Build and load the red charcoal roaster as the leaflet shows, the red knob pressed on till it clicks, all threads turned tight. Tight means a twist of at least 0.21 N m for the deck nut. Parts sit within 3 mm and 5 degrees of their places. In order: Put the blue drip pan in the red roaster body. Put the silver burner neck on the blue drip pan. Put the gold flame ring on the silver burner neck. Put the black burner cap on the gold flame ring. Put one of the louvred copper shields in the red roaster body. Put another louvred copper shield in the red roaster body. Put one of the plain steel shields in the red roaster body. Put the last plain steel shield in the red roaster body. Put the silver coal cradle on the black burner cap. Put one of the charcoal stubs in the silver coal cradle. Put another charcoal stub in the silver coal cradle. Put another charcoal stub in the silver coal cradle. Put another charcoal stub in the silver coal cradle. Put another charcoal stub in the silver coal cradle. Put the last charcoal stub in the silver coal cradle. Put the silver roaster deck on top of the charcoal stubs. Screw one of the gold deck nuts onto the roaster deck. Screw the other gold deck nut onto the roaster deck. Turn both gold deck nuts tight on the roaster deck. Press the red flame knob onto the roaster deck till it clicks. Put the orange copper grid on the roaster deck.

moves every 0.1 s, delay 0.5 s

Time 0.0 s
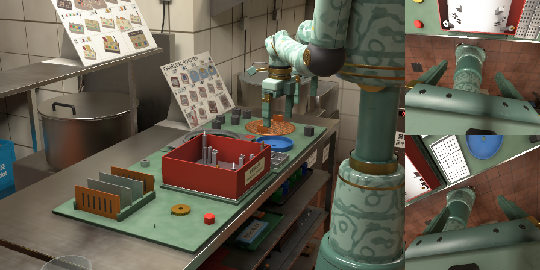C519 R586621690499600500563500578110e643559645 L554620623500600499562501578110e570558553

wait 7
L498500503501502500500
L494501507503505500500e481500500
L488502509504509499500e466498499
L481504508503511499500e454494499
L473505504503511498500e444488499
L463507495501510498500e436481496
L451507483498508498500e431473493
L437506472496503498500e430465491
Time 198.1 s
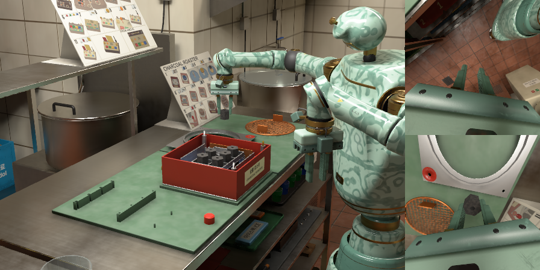C519 R521656769500600500400500506034e592606786 L570637557500600500596500528025e625603516

R496487440500498500500
R496487440
R495488440e468486468
R495488440499499500500
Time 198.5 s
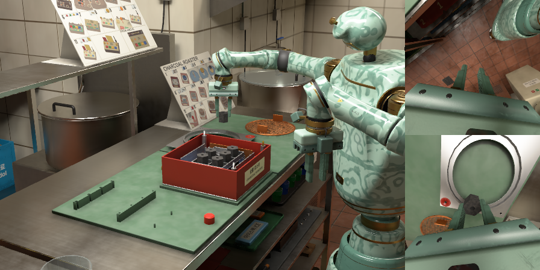C519 R519651744500600501400500504034e581604781 L570637557500600500596500528025e625603516

R495487440499498500500
R496488440
R496489440499499501500
R496494441499499501500
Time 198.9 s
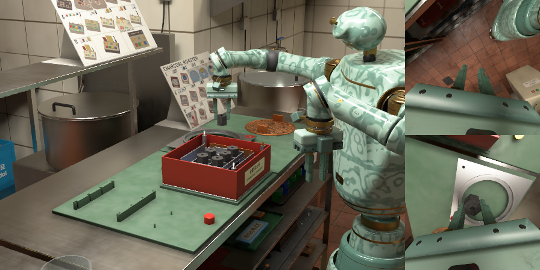C519 R517646719500600501400500502034e567602770 L570637557500600500596500528025e625603516

R496500444
R496509454500499500500
R497518468
R499521483499499501500
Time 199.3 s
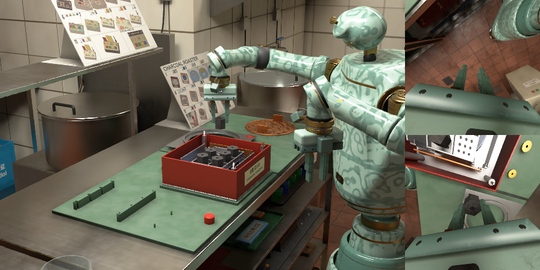C519 R515642694501600501400501501034e554596754 L570637557500600500596500528025e625603516

R500518494
R500511499
R500505500
hold
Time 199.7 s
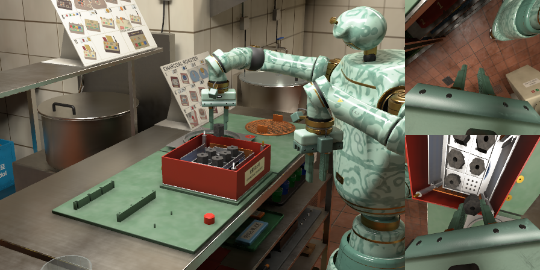C519 R513642671501600501400501500034e546594735 L570637557500600500596500528025e625603516

hold
hold
hold
R501505501
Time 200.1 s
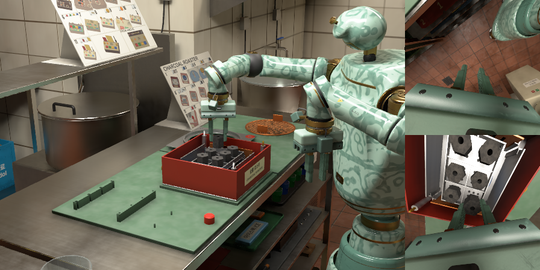C519 R512649667500600500400500499034e544598731 L570637557500600500596500528025e625603516

R501510501
R500513501
R500512501
R501510500
R500507500
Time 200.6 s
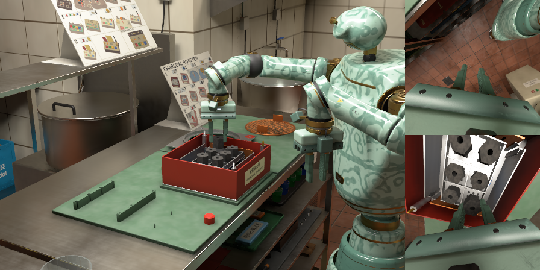C519 R512649667500600500400500499034e544599731 L570637557500600500596500528025e625603516

R500503500
hold
hold
R501501500500500500510
